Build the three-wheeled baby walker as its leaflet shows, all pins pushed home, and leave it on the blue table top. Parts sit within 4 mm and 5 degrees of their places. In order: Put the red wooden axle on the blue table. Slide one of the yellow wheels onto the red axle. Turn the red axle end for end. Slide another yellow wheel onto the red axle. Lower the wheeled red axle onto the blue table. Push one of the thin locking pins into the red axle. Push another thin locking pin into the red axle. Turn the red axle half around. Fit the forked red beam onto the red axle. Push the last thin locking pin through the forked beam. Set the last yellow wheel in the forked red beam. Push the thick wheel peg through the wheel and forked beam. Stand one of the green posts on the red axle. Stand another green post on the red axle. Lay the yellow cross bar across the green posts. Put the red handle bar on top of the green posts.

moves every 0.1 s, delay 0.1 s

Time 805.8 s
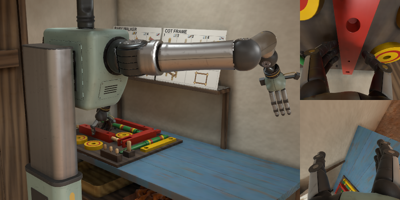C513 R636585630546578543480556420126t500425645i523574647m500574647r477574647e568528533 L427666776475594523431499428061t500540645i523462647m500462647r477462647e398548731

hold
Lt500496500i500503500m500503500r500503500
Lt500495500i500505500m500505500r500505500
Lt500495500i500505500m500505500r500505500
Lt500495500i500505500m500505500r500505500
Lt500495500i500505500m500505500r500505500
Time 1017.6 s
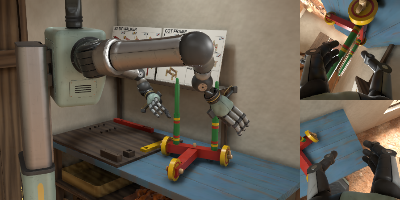C513 R582604600561577522542492410065t500458645i523541647m500541647r477541647e529523514 L519628733548549427557546568055t500538644i523464647m500465646r477464647e423558750

L496504502504493516500
L496505502504492516500
L496506501505491516500
L496506501505491515500
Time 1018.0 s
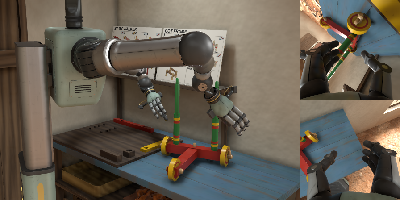C513 R582604600561577522542492410065t500458645i523541647m500541647r477541647e529523514 L518631734542564436535554577055t500538644i523464647m500465646r477464647e422556751

L496507501505490515500
L496508501506489514500
L496509501506488513500
L495510502506488513500
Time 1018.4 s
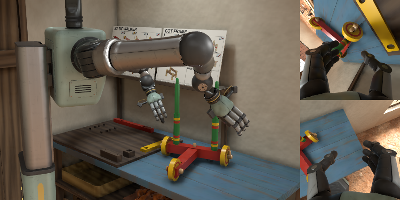C513 R582604600561577522542492410065t500458645i523541647m500541647r477541647e529523514 L516635736535578448511552585055t500538644i523464647m500465646r477464647e423555751

L495512501506488513500
L496512501507488513500
L496512501507488513500
L497511501507487512500
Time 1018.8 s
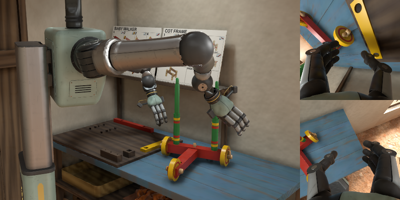C513 R582604600561577522542492410065t500458645i523541647m500541647r477541647e529523514 L514641737527588461485543589055t500538644i523464647m500465646r477464647e425556750

L496512501508487511500
L496513501508487511500
L497514501508486510500
L497515500508486509500
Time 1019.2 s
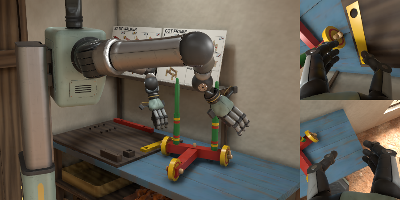C513 R582604600561577522542492410065t500458645i523541647m500541647r477541647e529523514 L513647738517596476461529587055t500538644i523464647m500465646r477464647e430557749

L497516500509486509500
L497516501509486509500
L498516501509486508500
L500517503509488507500
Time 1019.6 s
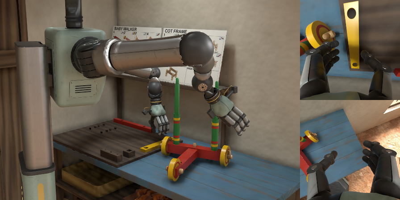C513 R582604600561577522542492410065t500458645i523541647m500541647r477541647e529523514 L512654739507599491440512579055t500538644i523464647m500465646r477464647e437560746

L506515507507492505500
L509512511504495503500
L510509512
L507505509
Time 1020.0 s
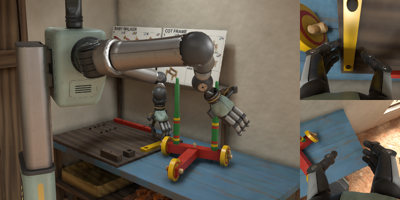C513 R582604600561577522542492410065t500458645i523541647m500541647r477541647e529523514 L514662743499600501429499570055t500538644i523464647m500465646r477464647e446564741

L503501504
hold
hold
hold
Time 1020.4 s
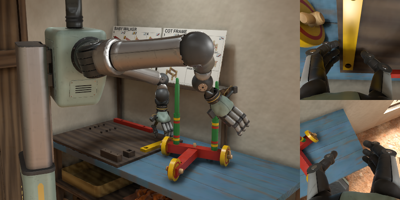C513 R582604600561577522542492410065t500458645i523541647m500541647r477541647e529523514 L516663745499600501429499570055t500538644i523464647m500465646r477464647e449564740

L498506498500499500500
L497512497499499500500
L498514498
L499513499
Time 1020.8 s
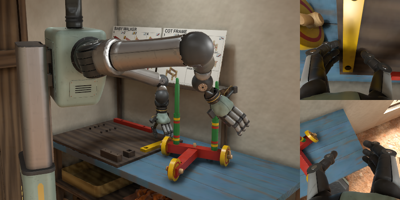C513 R582604600561577522542492410065t500458645i523541647m500541647r477541647e529523514 L515666744499600501428499569055t500538644i523464647m500465646r477464647e449566739

L499510499
L498506499
L499502500
hold
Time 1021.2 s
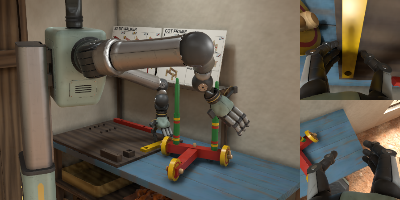C513 R582604600561577522542492410065t500458645i523541647m500541647r477541647e529523514 L515671744499600501428499569055t500538644i523464647m500465646r477464647e450568738

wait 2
Lt500497501i500504500m500503500r500504500
Lt500495501i500505500m500505500r500505500
Li500505500r500505500
Lt500495500i500505500m500505500r500505500
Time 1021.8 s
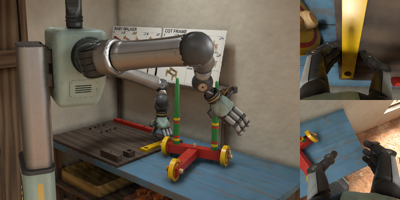C513 R582604600561577522542492410065t500458645i523541647m500541647r477541647e529523514 L516671744499600501428499569051t500536645i523467647m500467646r477467647e450568737

Lt500495500i500505500m500505500r500505500
Lt500495500i500506500m500505500r500505500
Lt500495500i500506500m500505500r500505500
Lt500495500i500506500m500505500r500505500
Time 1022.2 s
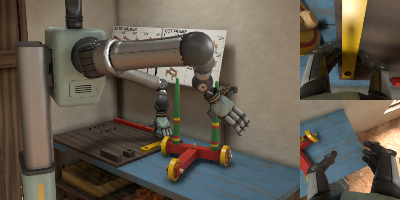C513 R582604600561577522542492410065t500458645i523541647m500541647r477541647e529523514 L516671744499600501428499569040t500530645i523472647m500472646r477472647e450568737

Lt500499500i500501500m500505500r500505500
Lt500494498i500503499m500502499r500503499
Lt500484495i500508497m500506498r500507498
Lt500475491i500512496m500510497r500511496
Lt500474490i500513496m500512497r500512496
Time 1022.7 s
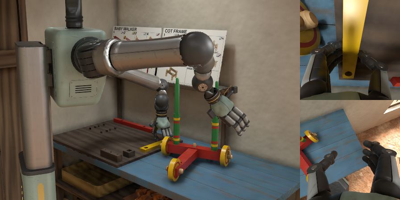C513 R582604600561577522542492410065t500458645i523541647m500541647r477541647e529523514 L515671744499600501428499569035t500528645i523475647m500475646r477475647e450568737

Li500514496r500513496
hold
Lt500476491m500513496
hold
L499497499
L498494499
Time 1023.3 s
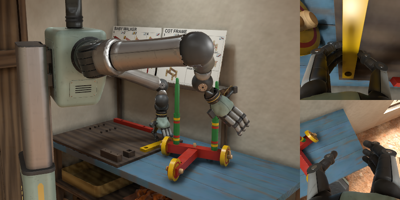C513 R582604600561577522542492410065t500458645i523541647m500541647r477541647e529523514 L515671744499600501428499569034t500527644i523475647m500475646r477475647e450568737

L498489498
L497483497
L494478494
L490477491
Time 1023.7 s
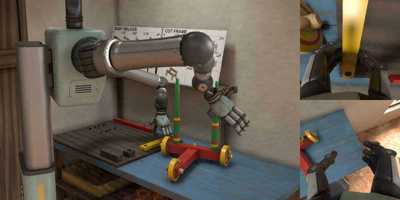C513 R582604600561577522542492410065t500458645i523541647m500541647r477541647e529523514 L515667744499600501428499569034t500527644i523475647m500475646r477475647e448566739

L487476487e489487510
L485475484e489481511
L486470485499501500500e492476511
L490464487499502500500e497473509
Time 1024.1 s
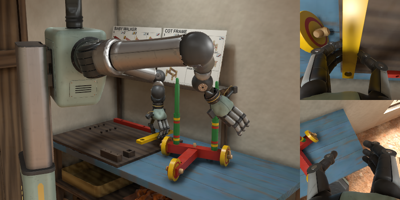C513 R582604600561577522542492410065t500458645i523541647m500541647r477541647e529523514 L510657739500600501428499569034t500527644i523475647m500475646r477475647e442560744

L495456491500502501500e501467507
L500450494500503501500e505461505
L503446496499504500500e507458504
L504444497499504501500e506457500
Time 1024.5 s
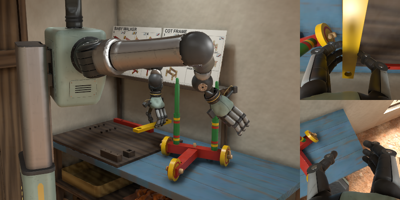C513 R582604600561577522542492410065t500458645i523541647m500541647r477541647e529523514 L508638734500600501431499572034t500527644i523475647m500475646r477475647e440545748

L504443498500504501500e506454498
L504443497500504500500e506452495
L503445497500504501500e505456493
L504444497500504501500e505455490
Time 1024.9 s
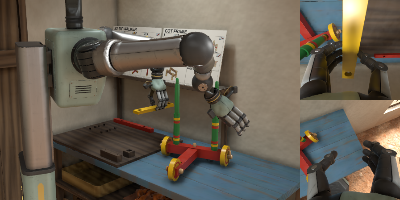C513 R582604600561577522542492410065t500458645i523541647m500541647r477541647e529523514 L510614733500600500435500576034t500527644i523475647m500475646r477475647e441526748

L504445497500504501500e504454487
L504444497500504500500e503452484
L503445497500504500500e502452480
L503445496500504500500e502452476
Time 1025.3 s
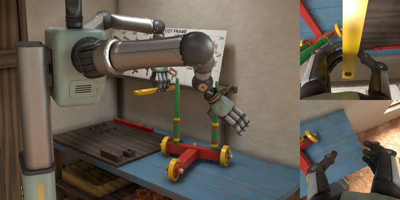C513 R582604600561577522542492410065t500458645i523541647m500541647r477541647e529523514 L512590732500600500440500580034t500527644i523475647m500475646r477475647e441505743

L504446496500504500500e504454472
L506448496500504501500e506459470
L510454493500507501500e510464468
L514463489500510500500e515473470
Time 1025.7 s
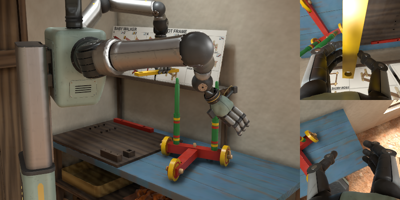C513 R582604600561577522542492410065t500458645i523541647m500541647r477541647e529523514 L514567730500600500446500584034t500527644i523475647m500475646r477475647e440485732

L519473486500512500500
L524483482500515500500
L528491480500517500500
L530495479500518500500
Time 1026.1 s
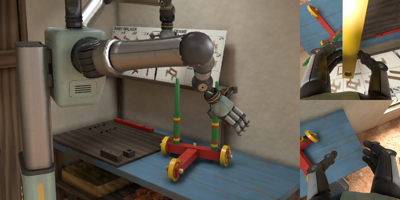C513 R582604600561577522542492410065t500458645i523541647m500541647r477541647e529523514 L523555724499600500462500593034t500527644i523475647m500475646r477475647e448477720

L531498477500519500500
L531499476500519500500
L530501478500518500500
L531502478499519499500
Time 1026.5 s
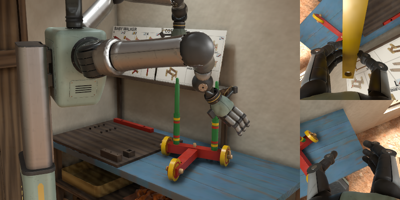C513 R582604600561577522542492410065t500458645i523541647m500541647r477541647e529523514 L537554714499600500489500599034t500527644i523475647m500475646r477475647e461477709

L529504479499519499500
L528506480500519500500
L525508482500519500500
L522510483500519499500
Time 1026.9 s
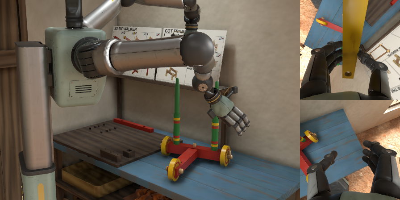C513 R582604600561577522542492410065t500458645i523541647m500541647r477541647e529523514 L550556704499600499519501598034t500527644i523475647m500475646r477475647e473481695

L517514487500516499500
L511518491499512499500
L506520496499507500500
L501517500500503500500e509516504
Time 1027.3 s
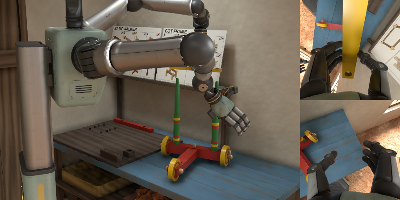C513 R582604599561577522542492410065t500458645i523541647m500541647r477541647e529523514 L559562698499600499542501591034t500527644i523475647m500475646r477475647e480486688

L498513500
hold
L497500500
hold
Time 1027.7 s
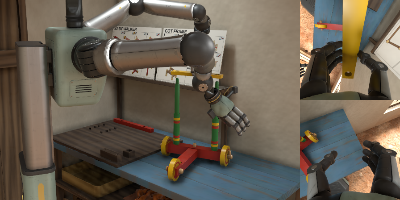C513 R582604600561577522542492410065t500458645i523541647m500541647r477541647e529522514 L560568697499600499544501590034t500527644i523475647m500475646r477475647e482490690

hold
hold
hold
L496500502
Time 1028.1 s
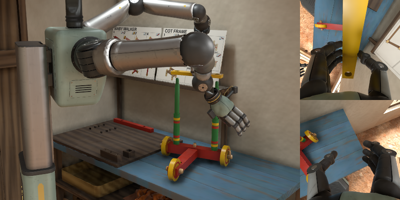C513 R582604599561577522542492410065t500458645i523541647m500541647r477541647e529522514 L560568697499600499544501590034t500527644i523475647m500475646r477475647e482490690

hold
hold
L497499501
hold
hold
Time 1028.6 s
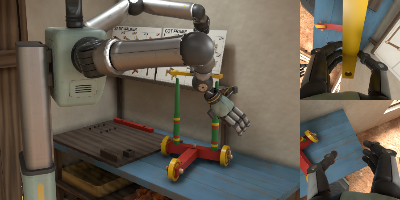C513 R582604599561577522542492410065t500458645i523541647m500541647r477541647e529522514 L559568698499600499544501590034t500527644i523475647m500475646r477475647e481489691

L498500500
hold
L498501500
L499503499
L499504499499499499500
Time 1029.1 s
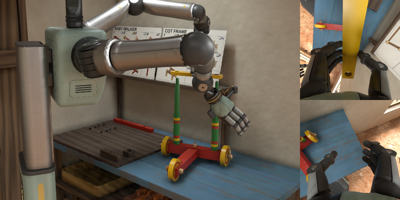C513 R582604599561577522542492410065t500458645i523541647m500541647r477541647e529522514 L560569698499600499544501590034t500527644i523475647m500475646r477475647e481490691

L499505499
L499505500
L498505500
L498505499
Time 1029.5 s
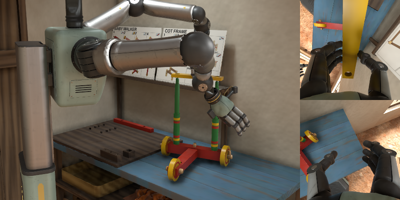C513 R582604600561577522542492410065t500458645i523541647m500541647r477541647e529522514 L560571697500600499543501590034t500527644i523475647m500475646r477475647e482491692

L498505499
L498505500
L498504501
L497505501
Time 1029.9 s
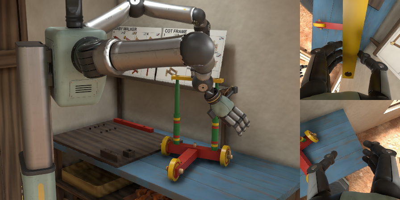C513 R582604599561577522542492410065t500458645i523541647m500541647r477541647e529522514 L560574697500600499543501590034t500527644i523475647m500475646r477475647e482492693

L497505500
L498505500
L498504501e505510500
L498505501
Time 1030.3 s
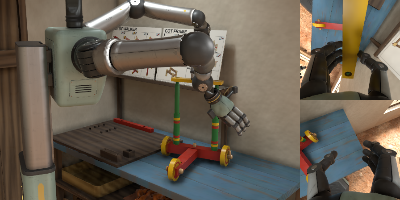C513 R582604599561577522542492410065t500458645i523541647m500541647r477541647e529522514 L560576697500600499544501590034t500527644i523475647m500475646r477475647e482493694

L497505501
L497505500
L497505500
L498505500
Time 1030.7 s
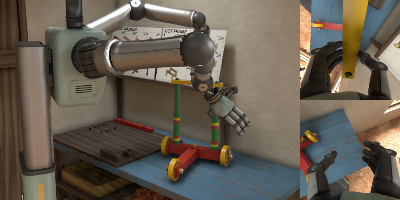C513 R582604600561577522542492410065t500458645i523541647m500541647r477541647e529523514 L560579697500600499543501590034t500527644i523475647m500475646r477475647e483495696

L498504500
L498504500
L498505501
L498505501
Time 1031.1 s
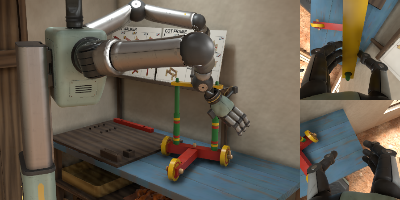C513 R582604599561577522542492410065t500458645i523541647m500541647r477541647e529523514 L560581697500600499544501590034t500527644i523475647m500475646r477475647e483496696

L497504501
L497503500
L497502500
hold
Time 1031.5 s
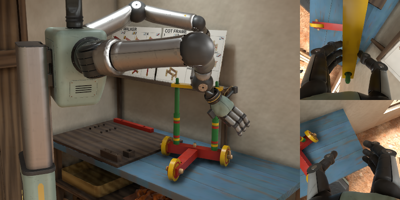C513 R582604599561577522542492410065t500458645i523541647m500541647r477541647e529523514 L560583697500600499543501590034t500527644i523475647m500475646r477475647e484497697

hold
L498503501
L498509501
L498517501
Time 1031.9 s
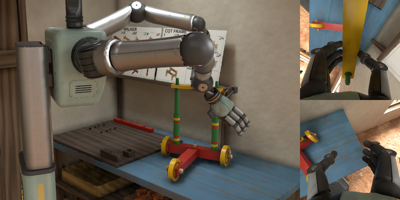C513 R582604599561577522542492410065t500458645i523541647m500541647r477541647e529523514 L560585697500600499543501590034t500527644i523475647m500475646r477475647e484498697

L498523500
L498527500t500477492r500514496e507523506
L498528500
L498529500
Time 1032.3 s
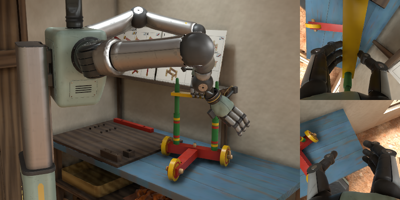C513 R582604599561577522542492410065t500458645i523541647m500541647r477541647e529523514 L560595697500600499543501590034t500527644i523475647m500475646r477475647e485504700

L497529500
L497528500
L498526500e506524502
L499522500
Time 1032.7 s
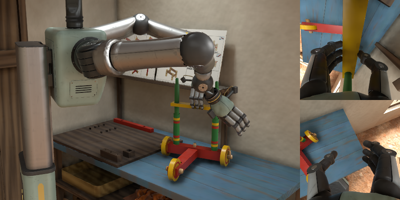C513 R582604599561577522542492410065t500458645i523541647m500541647r477541647e529523514 L560608697500600499543501590034t500527644i523475647m500475646r477475647e487512702

L498519501
L498514500
L497510500
L498505500
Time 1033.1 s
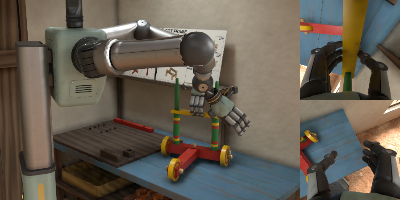C513 R582604599561577522542492410065t500458645i523541647m500541647r477541647e529523514 L560616697500600499543501590034t500527644i523475647m500475646r477475647e489519703

L498503500
hold
hold
hold
L498499501
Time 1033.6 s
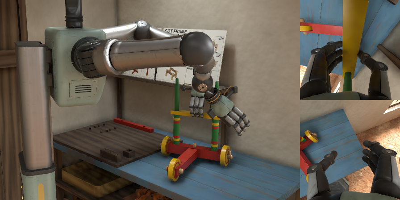C513 R582604599561577522542492410065t500458645i523541647m500541647r477541647e529523514 L560617697500600499543501590034t500527644i523475647m500475646r477475647e489520703

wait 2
L498499500
Lt500480494i500512497m500512497r500512497
L498500500t500492498i500505499m500505499r500505499
Lt500501500i500499500m500499500r500499500
hold
Li500499500m500499500r500499500
Lt500500499i500499500m500499500r500499500
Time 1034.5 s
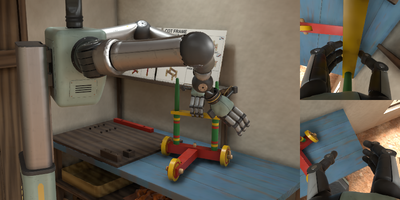C513 R582604599561577522542492410065t500458645i523541647m500541647r477541647e529523514 L560617697500600499543501590038t500529645i523474647m500474646r477473647e489520703

Lt500502500i500498500m500498500r500498500
Lt500506500i500493500m500494500r500493500
Lt500510500i500491500m500491500r500491500
Lt500507500
hold
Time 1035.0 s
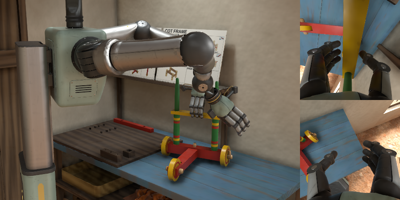C513 R582604599561577522542492410065t500458645i523541647m500541647r477541647e529523514 L560618697500600499543501590051t500535645i523467647m500467646r477467647e489520703

hold
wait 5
L498496500
L497492500
L495487497
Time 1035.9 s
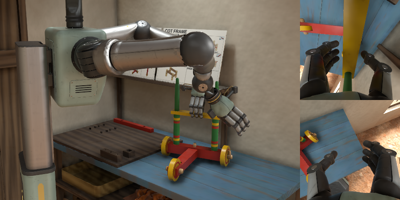C513 R582604599561577522542492410065t500458645i523541647m500541647r477541647e529523514 L560617697500600499543501590056t500538644i523464647m500464646r477464647e489519703

L493483493
L489483487
L484487480
L480492473
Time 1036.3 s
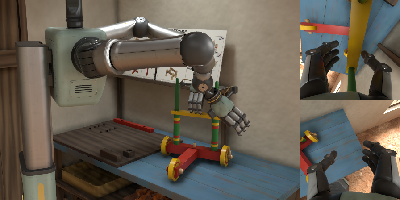C513 R582604599561577522542492410065t500458645i523541647m500541647r477541647e529523514 L558611693500600499543501590056t500538644i523464647m500464646r477464647e487515705

L477495469
L477496469
L478496469
L483497477
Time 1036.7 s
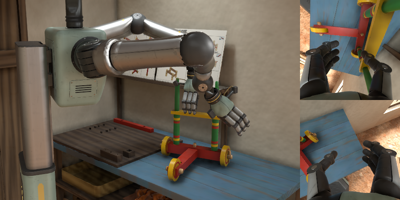C513 R582604599561577522542492410065t500458645i523541647m500541647r477541647e529523514 L549608680500600499543501590056t500538644i523464647m500464646r477464647e484511709

L488498486
L493499494
L497499498
hold
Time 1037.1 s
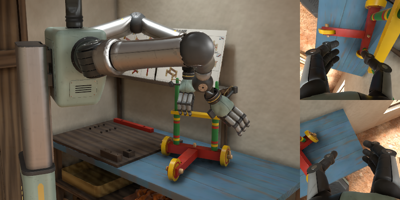C513 R582604599561577522542492410065t500458645i523541647m500541647r477541647e529523514 L544607673500600499543501590056t500538644i523464647m500464646r477464647e483510709

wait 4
L499499500
hold
hold
hold
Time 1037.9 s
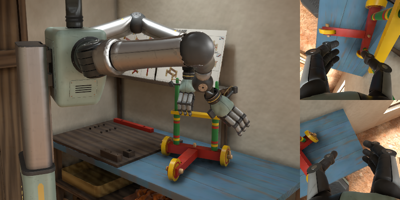C513 R582604599561577522542492410065t500458645i523541647m500541647r477541647e529523514 L544607673500600499543501590056t500538644i523464647m500464646r477464647e483510709

L498499500 B496507499
B489519498
B484530496
L493498505 B482533496
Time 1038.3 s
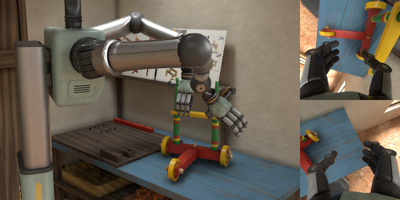C513 R579605601560577522542493409065t500458645i523541647m500541647r477541647e526522516 L541608675499600499544501590056t500538644i523464647m500464646r477464647e480510711

B485527497
B492514499
hold
hold
